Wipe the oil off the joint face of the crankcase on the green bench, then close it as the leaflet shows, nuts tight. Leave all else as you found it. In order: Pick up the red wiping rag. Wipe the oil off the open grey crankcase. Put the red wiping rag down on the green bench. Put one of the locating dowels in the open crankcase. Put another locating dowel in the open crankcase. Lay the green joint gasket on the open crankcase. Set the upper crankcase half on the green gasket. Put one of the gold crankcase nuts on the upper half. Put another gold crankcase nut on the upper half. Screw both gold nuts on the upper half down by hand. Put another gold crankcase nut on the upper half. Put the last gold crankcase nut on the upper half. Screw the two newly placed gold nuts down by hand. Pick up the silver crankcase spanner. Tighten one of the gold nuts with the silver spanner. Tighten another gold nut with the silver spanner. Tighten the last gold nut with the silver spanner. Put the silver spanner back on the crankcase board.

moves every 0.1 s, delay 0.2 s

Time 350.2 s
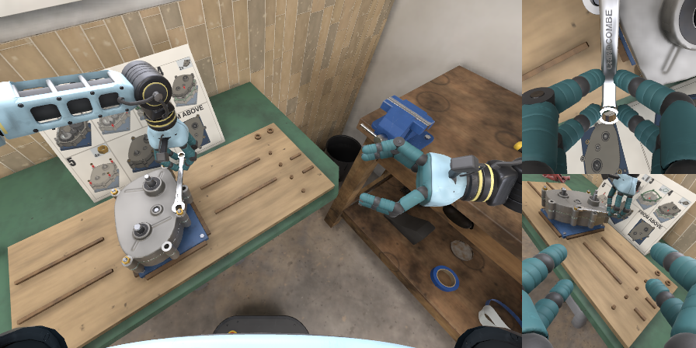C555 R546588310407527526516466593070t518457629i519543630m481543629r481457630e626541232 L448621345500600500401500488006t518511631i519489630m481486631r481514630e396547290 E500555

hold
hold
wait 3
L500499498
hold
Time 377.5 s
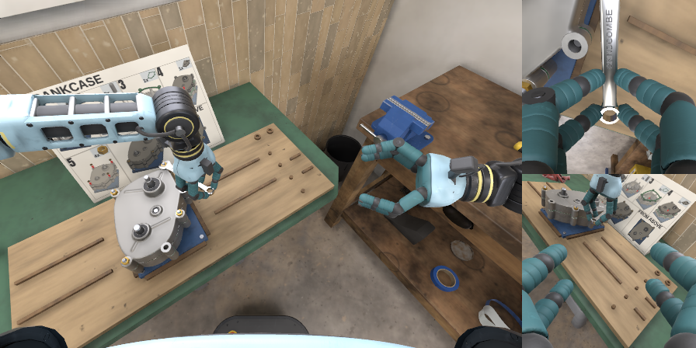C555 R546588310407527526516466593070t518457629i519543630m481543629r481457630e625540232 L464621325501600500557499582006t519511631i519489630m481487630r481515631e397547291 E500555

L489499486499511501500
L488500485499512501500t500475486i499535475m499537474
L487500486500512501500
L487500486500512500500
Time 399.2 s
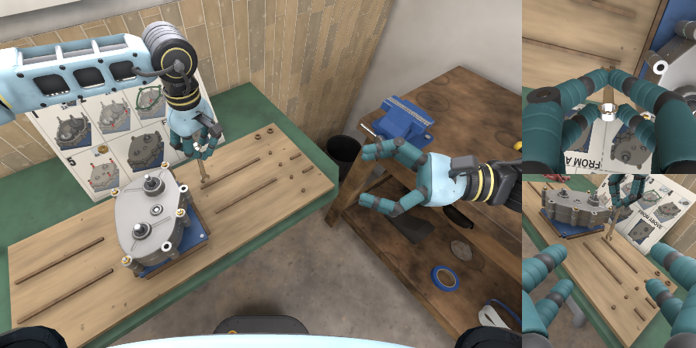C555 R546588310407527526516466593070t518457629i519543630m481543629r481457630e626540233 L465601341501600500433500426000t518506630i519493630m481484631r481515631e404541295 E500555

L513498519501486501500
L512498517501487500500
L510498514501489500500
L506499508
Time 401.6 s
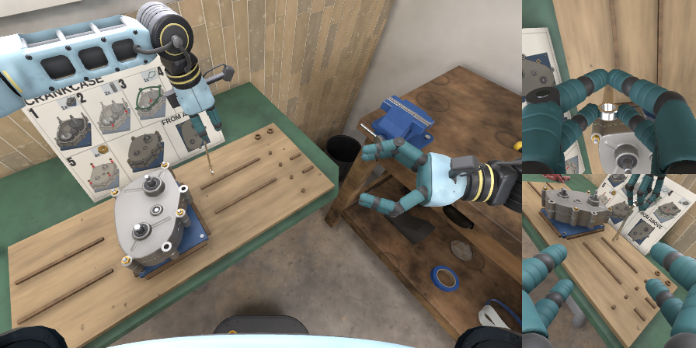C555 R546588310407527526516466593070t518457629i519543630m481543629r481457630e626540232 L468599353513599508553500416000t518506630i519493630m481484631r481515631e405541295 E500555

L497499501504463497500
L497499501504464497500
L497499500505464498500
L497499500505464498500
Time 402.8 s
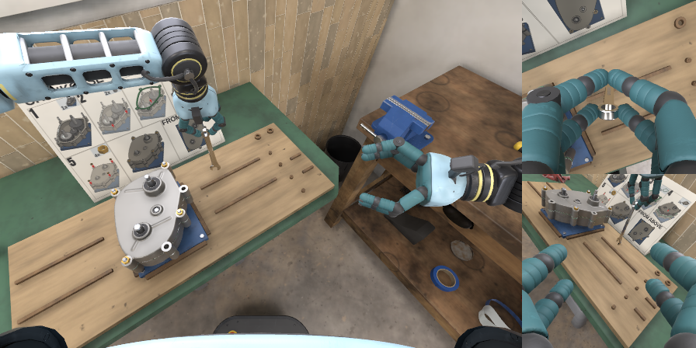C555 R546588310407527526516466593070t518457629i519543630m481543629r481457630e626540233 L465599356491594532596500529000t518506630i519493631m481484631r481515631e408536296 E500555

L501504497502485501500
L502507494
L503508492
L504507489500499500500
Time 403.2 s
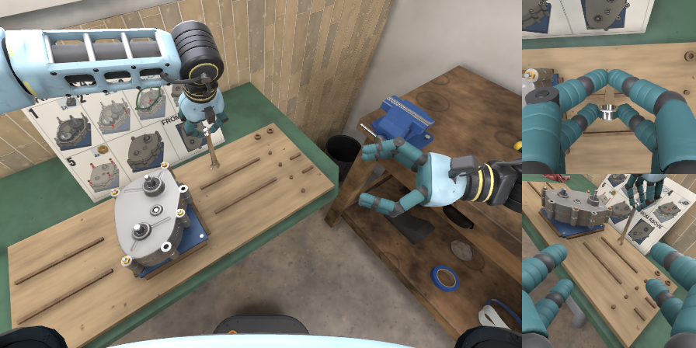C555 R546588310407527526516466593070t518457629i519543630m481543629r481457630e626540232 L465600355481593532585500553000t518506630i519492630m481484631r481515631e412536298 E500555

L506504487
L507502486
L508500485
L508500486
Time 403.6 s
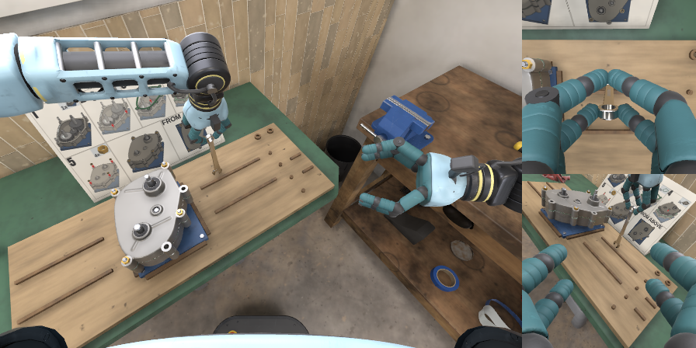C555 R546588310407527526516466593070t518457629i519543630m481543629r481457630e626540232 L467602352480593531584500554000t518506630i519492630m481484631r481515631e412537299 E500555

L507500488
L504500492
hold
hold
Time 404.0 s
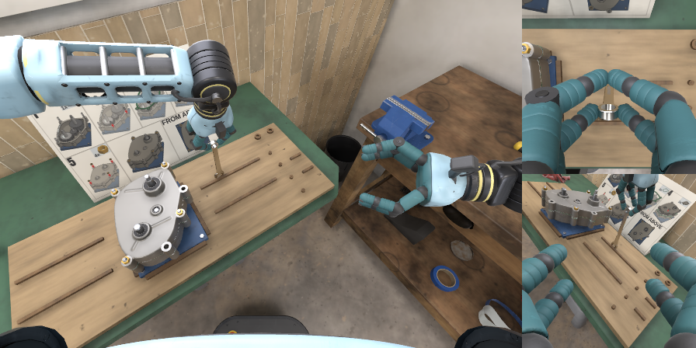C555 R546588310407527526516466593070t518457629i519543630m481543629r481457630e626540233 L470602348480593531584500554000t518506630i519492630m481484631r481515631e413536299 E500555

hold
L501501495
L503502491
L506503487
L508504485
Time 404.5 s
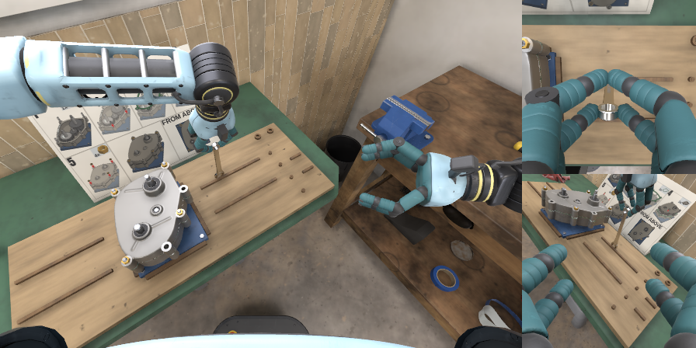C555 R546588310407527526516466593070t518457629i519543630m481543629r481457630e626540232 L471603346480593531584500554000t518506630i519492630m481484631r481515631e413536299 E500555

L511506482
L512509479
L513511477e510501504
L513514476500500500500e511501504
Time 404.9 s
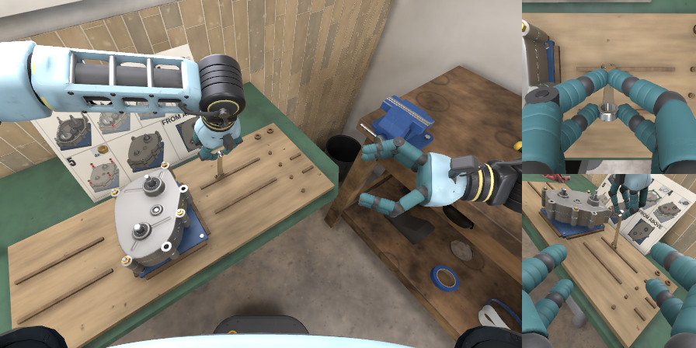C555 R546588310407527526516466593070t518457629i519543630m481543629r481457630e626540233 L475605341480593532584500554000t518506630i519492630m481484631r481515631e415537300 E500555

L513516477
L513518477
L512520479
L511522480
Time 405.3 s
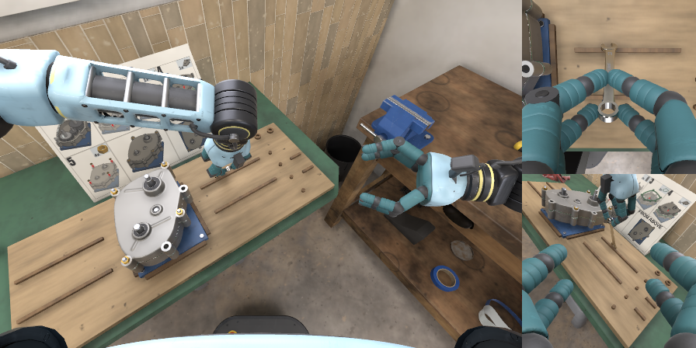C555 R546587310407527526516466593070t518457629i519543630m481543629r481457630e625540232 L479610334479593532584500554000t518506630i519492630m481484631r481515631e419538301 E500555

L510523482
L509525484
L507525487
L505525489
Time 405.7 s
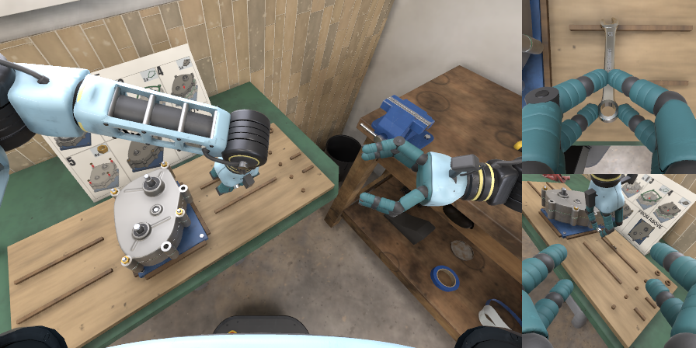C555 R546587310407527526516466593070t518457629i519543630m481543629r481457630e626540232 L483618328479593532584500554000t518506630i519492630m481484631r481515631e423541303 E500555

L503523492
L502523495
L500522498
L498523500
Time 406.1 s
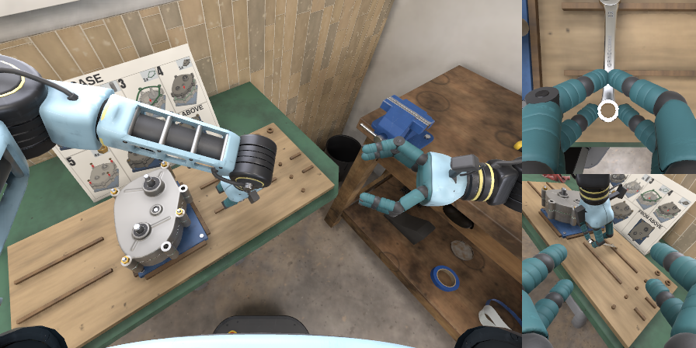C555 R546587310407527526516466593070t518457629i519543630m481543629r481457630e625540233 L485626325479593531584500554000t518506630i519492630m481484631r481515631e426546304 E500555

L496521503
L495519504i500504499
L494516506
L494514506
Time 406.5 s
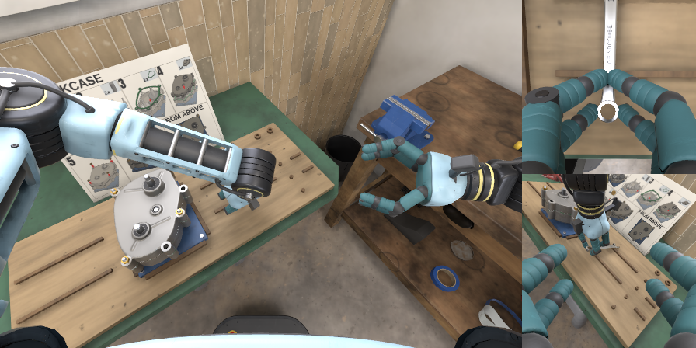C555 R546587310407527526516466593070t518457629i519543630m481543629r481457630e625540233 L484634326479593531584500554000t518506630i519492630m481484631r481515631e427550305 E500555

L495512506
L496510505
L496508503
L497506502
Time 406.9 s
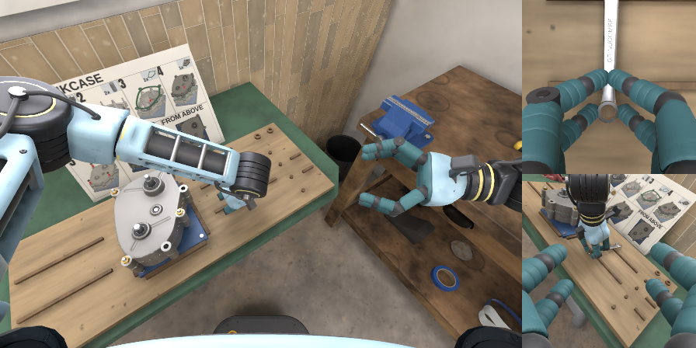C555 R546587310407527526516466593070t518457629i519543630m481543629r481457630e625540232 L483639328479593531584500554000t518506630i519493630m481484631r481515631e426553304 E500555

hold
hold
hold
hold
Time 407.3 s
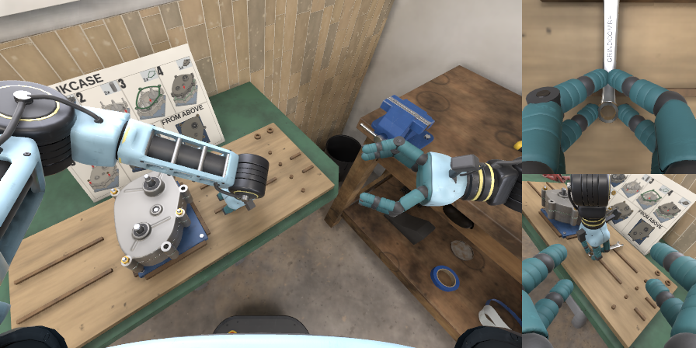C555 R546587310407527526516466593070t518457629i519543630m481543629r481457630e625540233 L482640329480593531584500554000t518506630i519493630m481484631r481515631e426553304 E500555

Lt500503500i500498500m500502499r500499499
Lt500512501i500490501m500498500r500503500
Lt500517501i500484501m500495500r500506500
Lt500515500m500494500r500506500
Lt500508500i500491500r500505500
Lm500498500
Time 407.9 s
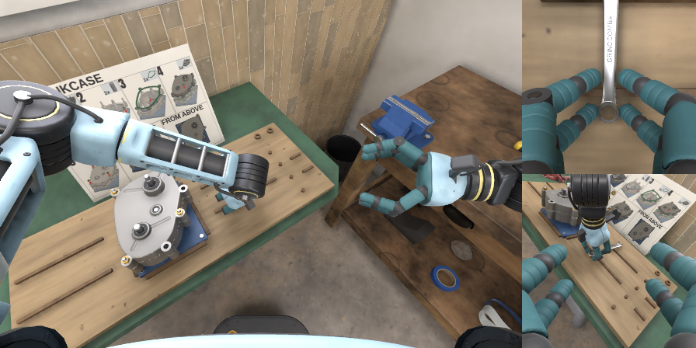C555 R546587310407527526516466593070t518457629i519543630m481543629r481457630e625540233 L482640329480593531584500554024t518521631i519481631m481480631r481520631e426553304 E500555

Lr500501500
hold
L499500500498500498500t500499500
L498500500495500496500i500501500
L497501501492500494500
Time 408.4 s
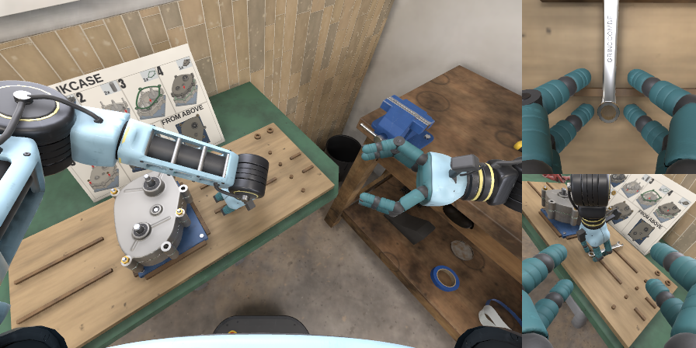C555 R546587310407527526516466593070t518457629i519543630m481543629r481457630e625540233 L482640329480593531584500554030t518523631i519477631m481478631r481522631e426553304 E500555

L497501501489500493500
L497502501488500492500
L497502501487500491500
L497502501487500491500
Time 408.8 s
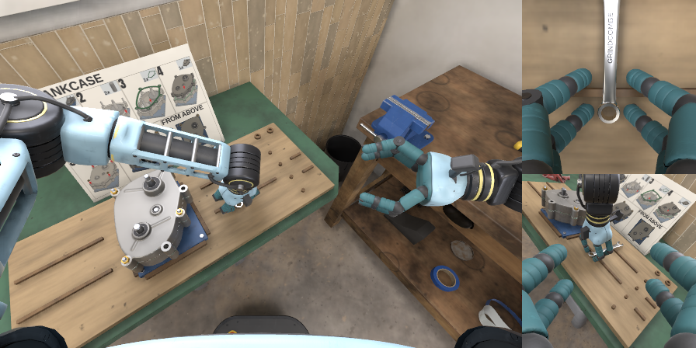C555 R546587310407527526516466593070t518457629i519543630m481543629r481457630e626540233 L482641329487597520584500554028t518522631i519478631m481478631r481522631e422554303 E500555

L497501501487500491500
L497501501489500492500
L498501501491500494500
L498501500495500496500
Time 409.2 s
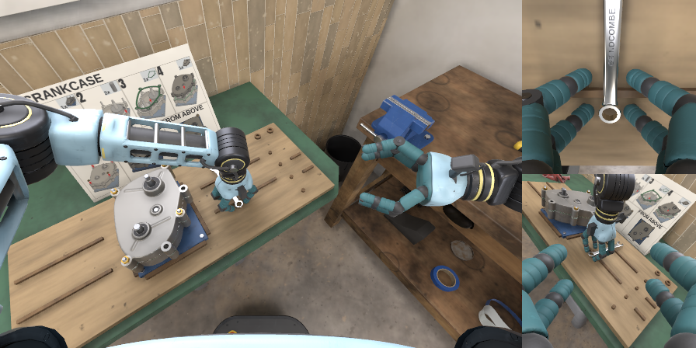C555 R546587310407527526516466593070t518457629i519543630m481543629r481457630e626540232 L482642330497600505584500554028t518522631i519478631m481478631r481522631e418556302 E500555

hold
hold
hold
L500499499500500500500
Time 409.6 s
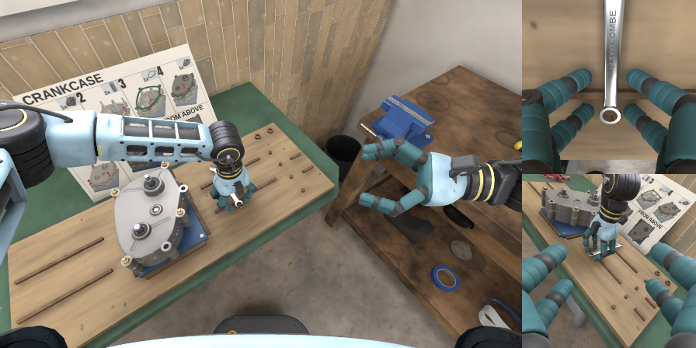C555 R546587310407527526516466593070t518457629i519543630m481543629r481457630e626540232 L481642330500600500584499554028t518522631i519478631m481478631r481522631e416557301 E500555

Lt500495500i500505500m500505500r500495500
hold
Lt500495500i500505500m500505500r500495500
Lt500495500i500505500m500505500r500495500
Lt500495500i500505500m500505500r500495500
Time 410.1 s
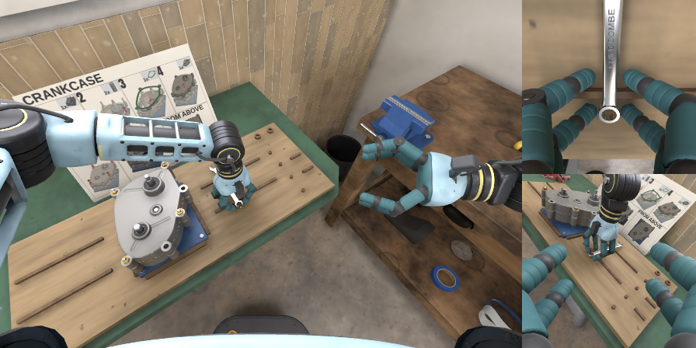C555 R546587310407527526516466593070t518457629i519543630m481543629r481457630e626540232 L482642330500600500584500554020t518518631i519482631m481482631r481518631e417557301 E500555

Lt500495500i500505500m500505500r500495500
Lt500495500i500505500m500500499r500500499
Lt500500499i500505500r500501500
Lt500497499i500505498m500507498r500493498
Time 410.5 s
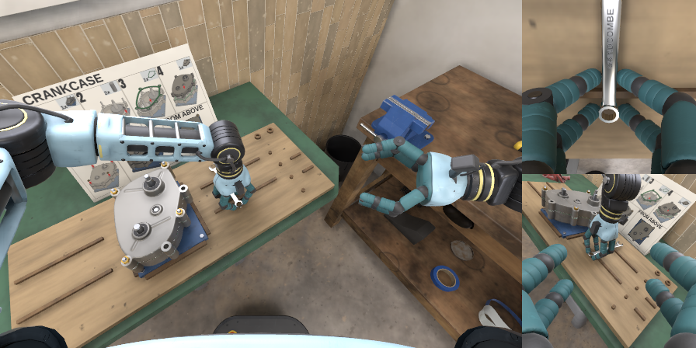C555 R546587310407527526516466593070t518457629i519543630m481543629r481457630e626540232 L482642330500600500584500554010t518513632i519487632m481484632r481516631e417557301 E500555

Lt500491496i500513494m500516494r500484494
Lt500485494i500520490m500523491r500476490
Lt500485493i500521489m500524489r500475489
hold
Li500521489r500477489
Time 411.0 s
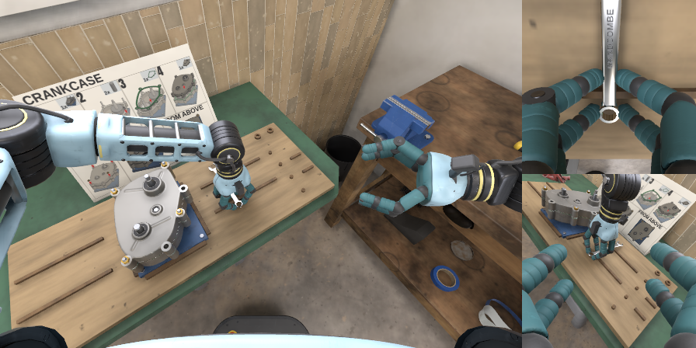C555 R546587310407527526516466593070t518457629i519543630m481543629r481457630e626540232 L482642330500600500584500554007t518512631i519488631m481485631r481514631e417557301 E500555

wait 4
Lt500480489i500531480m500533480r500467480
L500498499t500475486i500537474m500539474r500461474
L500497499t500475485i500537473m500540473r500461473
L499496499
L499493499
L499490499
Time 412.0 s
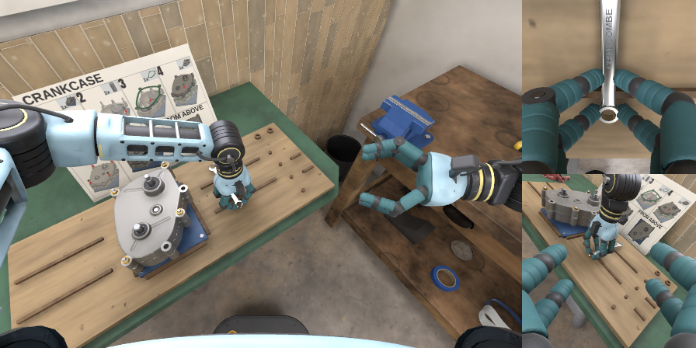C555 R546587310407527526516466593070t518457629i519543630m481543629r481457630e626540232 L482642330500600500584500554006t518511630i519489631m481486631r481514631e417557301 E500555

L499487499
L499486499
L499490499
hold
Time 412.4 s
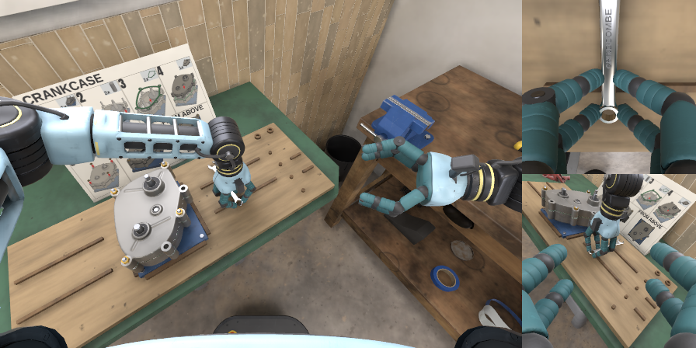C555 R546587310407527526516466593070t518457629i519543630m481543629r481457630e626540232 L482638330500600500584499554006t518511630i519489631m481486631r481514631e416555301 E500555

hold
hold
L499494499
L499487499e501491501
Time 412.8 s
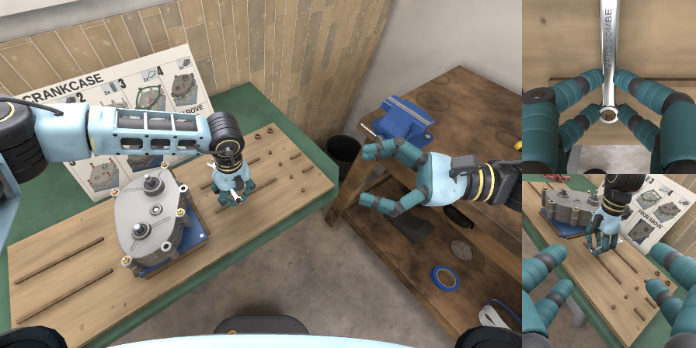C555 R546587310407527526516466593070t518457629i519543630m481543629r481457630e626540232 L482637330500600500584500554006t518511630i519489631m481486631r481514631e416555301 E500555

L498475499
L498464499
L499452499
L499445499
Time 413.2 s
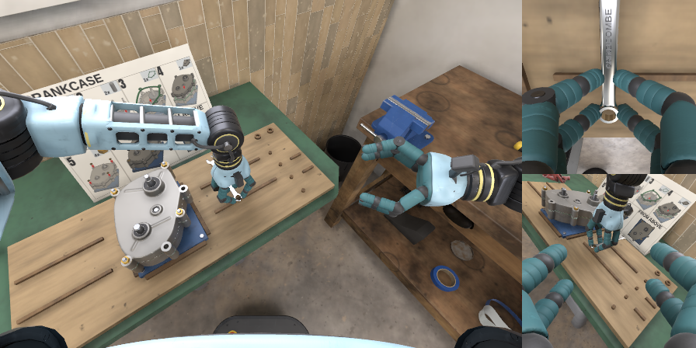C555 R546587310407527526516466593070t518457629i519543630m481543629r481457630e626540232 L482630330500600500584499554006t518511630i519489631m481486631r481514631e414551301 E500555

L499445499
L499450499t500476486i500538472r500461472
L499462499
L499474499
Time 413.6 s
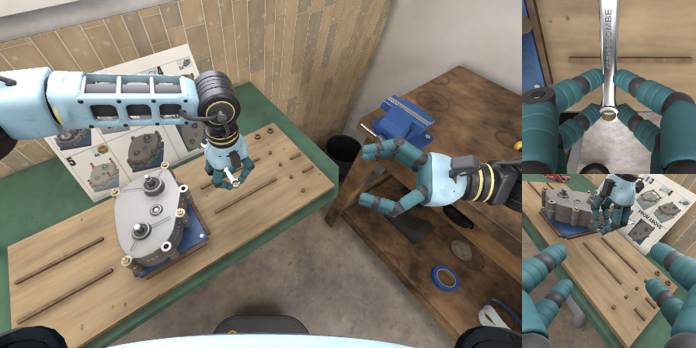C555 R546587310407527526516466593070t518457629i519543630m481543629r481457630e626540233 L482612330501600501584499554006t518511630i519489631m481486631r481514631e412543300 E500555

L499486499
hold
hold
hold
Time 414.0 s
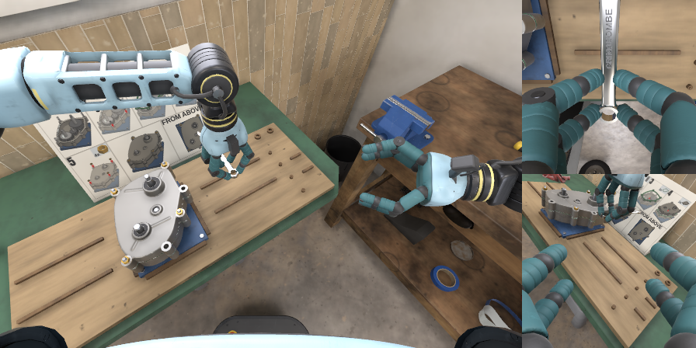C555 R546587310407527526516466593070t518457629i519543630m481543629r481457630e626540233 L482605330500600500584499554006t518511630i519489631m481486631r481514631e412540299 E500555

hold
B500500506
B500500516
B500500529
B500500541
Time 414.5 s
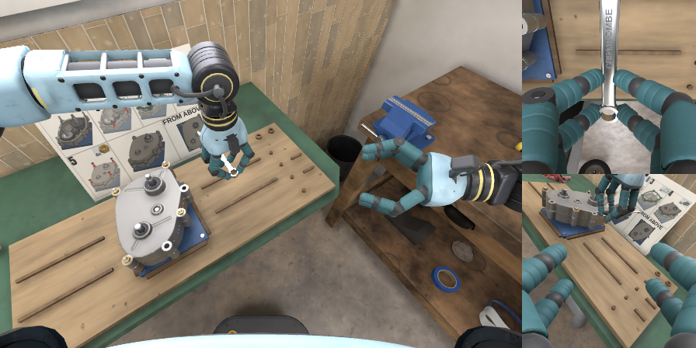C555 R546587310407527526516466593070t518457629i519543630m481543629r481457630e625540233 L482605330500600500584500554006t518511630i519489631m481486631r481514631e411540299 E500555

B500500551
B500500560
B500500568
B500500575
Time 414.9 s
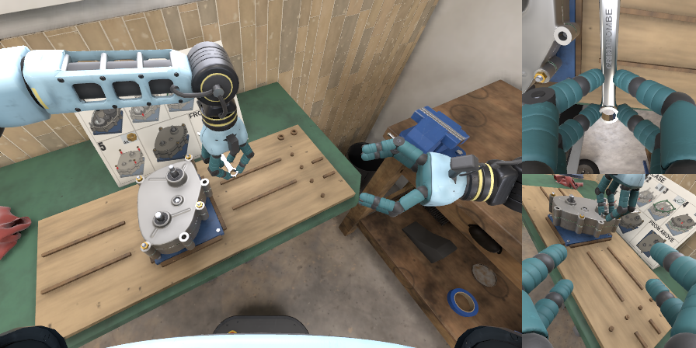C555 R546587310407527526516466593070t518457629i519543630m481543629r481457630e625540232 L482605330500600500584500554006t518511630i519489631m481486631r481514631e412540299 E500555

B500500579
B500500581
B500500582
B500500580
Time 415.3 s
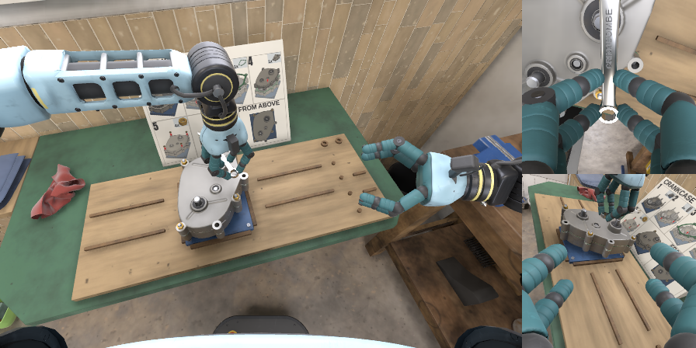C555 R546587310407527526516466593070t518457629i519543630m481543629r481457630e626540232 L482605330500600500584500554006t518511630i519489631m481486631r481514631e412540299 E500555

B500500577
B500500571
B500500564
B500500555
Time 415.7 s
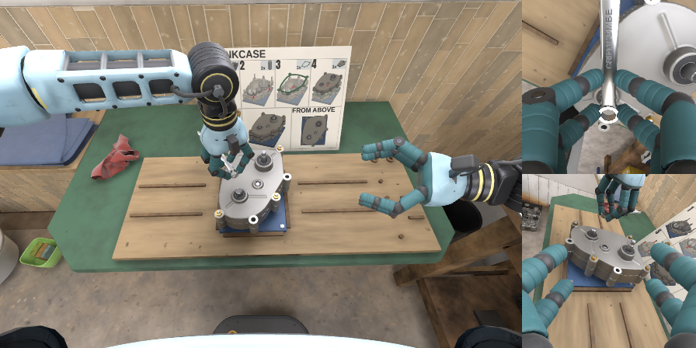C555 R546587310407527526516466593070t518457629i519543630m481543629r481457630e626540232 L482605330500600500584500554006t518511630i519489631m481486631r481514631e412540299 E500555

B500500546
B500500535
Lt500477487i500538471 B500500522
B500500510
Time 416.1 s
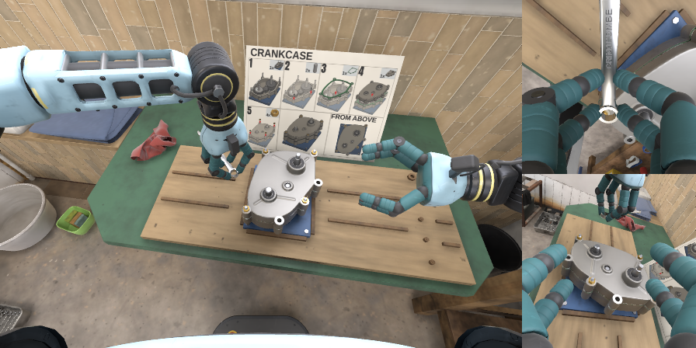C555 R546587310407527526516466593070t518457629i519543630m481543629r481457630e626540232 L482605330501600500584499554006t518511630i519489631m481486631r481514631e412540299 E500555

hold
hold
R504499497 L504500495500499500500
R510499495 L509502490500498500500
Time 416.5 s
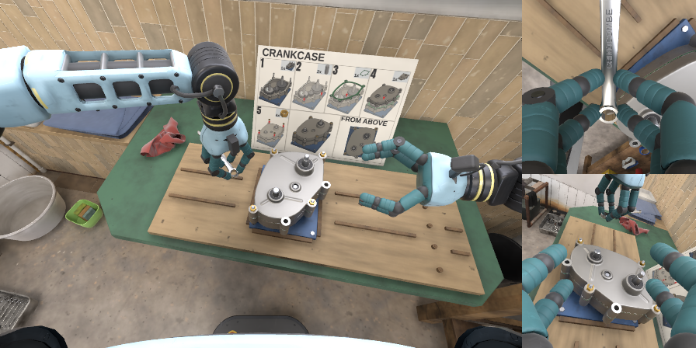C555 R546587310407527526516466593070t518457629i519543630m481543629r481457630e626540232 L482605330500600500584500554006t518511630i519489631m481486631r481514631e412540299 E500555

R521499491 L520505481500495500500
R532500488 L530507473500493500500
R541500485 L540509465500490500500
R545500484 L546510460500489500500
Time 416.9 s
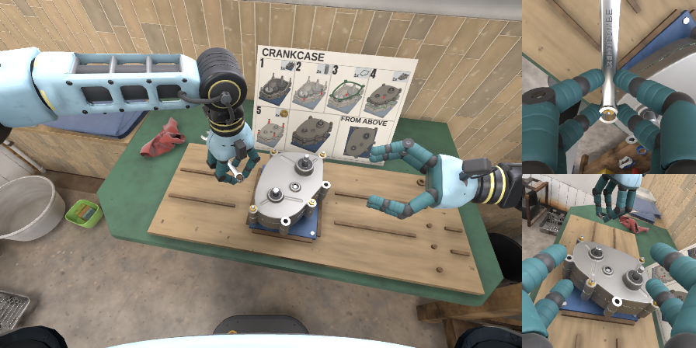C555 R553587308407527526516466593070t518457629i519543630m481543629r481457630e625537229 L488607325500600500581500558006t518511630i519489631m481486631r481514631e416541301 E500555

R547499483 L549511458500488500500
R547499483 L549512458500488500500
R545499484 L549512458500488500500
R541500485 L548512458500489499500
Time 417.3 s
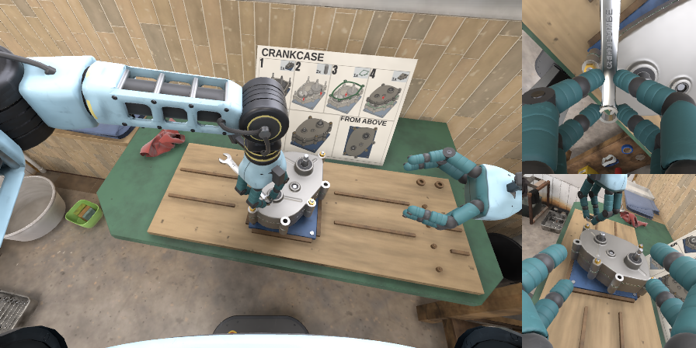C555 R568587303407527526516466593070t518457629i519543630m481543629r481457630e622531224 L504611312500600500573500569006t518511630i519489631m481486631r481514631e429542305 E500555

R532500488e499500495 L547511458500489499500
R522500491 L545511460500489499500
R511499495 L537509467500491500500
L527509475500493499500
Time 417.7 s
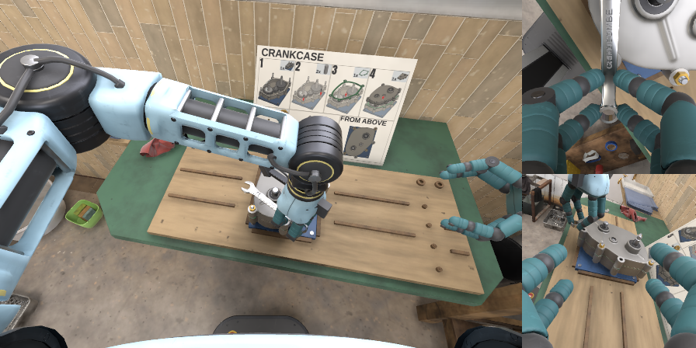C555 R581587299407527526516466593070t518457629i519543630m481543629r481457630e621530222 L520615298499600500563500578006t518511630i519489631m481486631r481514631e446544305 E500555

L514510486
L505511494
L499508498
hold
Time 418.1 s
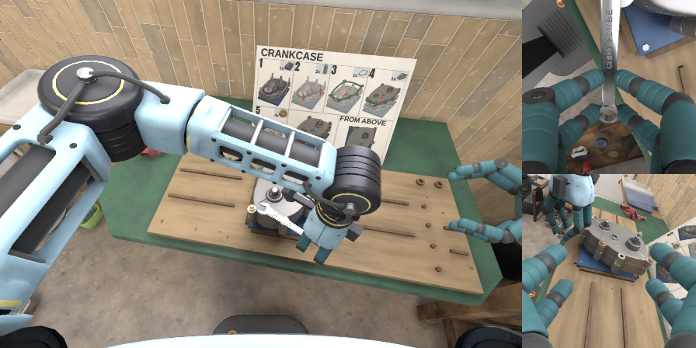C555 R582587299407527526516466593070t518457629i519543630m481543629r481457630e621530222 L527619292500600500558500582006t518511630i519489631m481486631r481514631e454546304 E500555

hold
hold
hold
hold
R498500499
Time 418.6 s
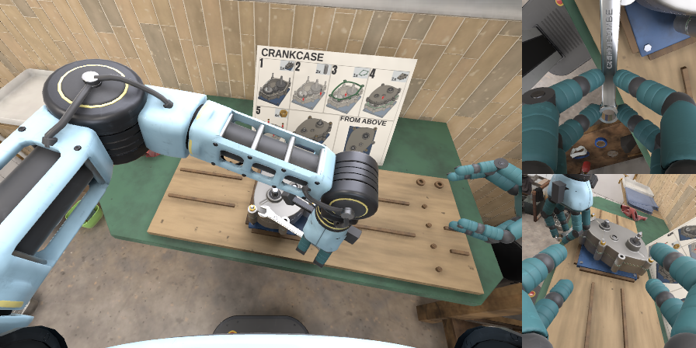C555 R582587299407527526516466593070t518457629i519543630m481543629r481457630e621530222 L527620291500600500558500582006t518511630i519489631m481486631r481514631e454547304 E500555

R497500499 L498499500
hold
hold
hold
L497501499
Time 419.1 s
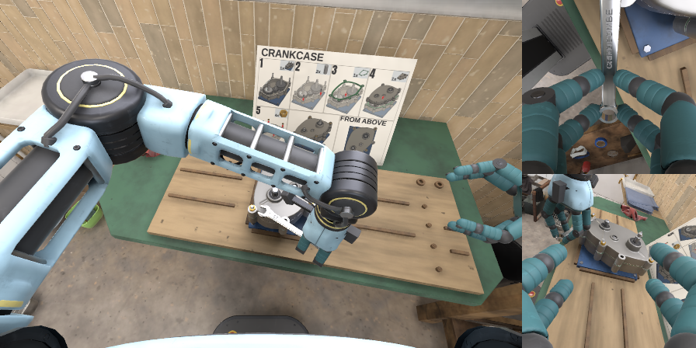C555 R581588299407527526516466593070t518457629i519543630m481543629r481457630e621530222 L527620292500600500558500582006t518511630i519489631m481486631r481514631e454547304 E500555

L495502498501501501500
L494502498
L493502499
L493501499500501500500
L494501499
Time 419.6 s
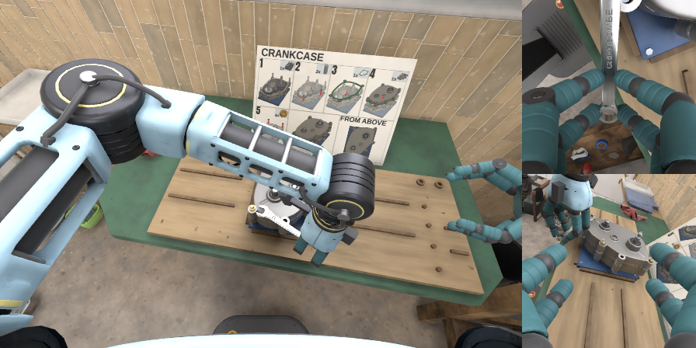C555 R581588299407527526516466593070t518457629i519543630m481543629r481457630e621530222 L526621291499600501558500581006t518511630i519489631m481486631r481514631e453547304 E500555

L495500499
L495500500t500477488i500538470
L496499500
L497499500
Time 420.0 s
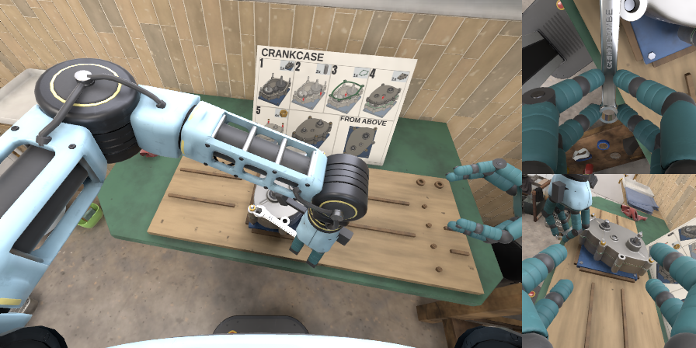C555 R581588299407527526516466593070t518457629i519543630m481543629r481457630e621530222 L524621292500600500559500581006t518511630i519489631m481486631r481514631e451547305 E500555

L498499500
L498499500
L498499501
L498499502500499500500
L499500503
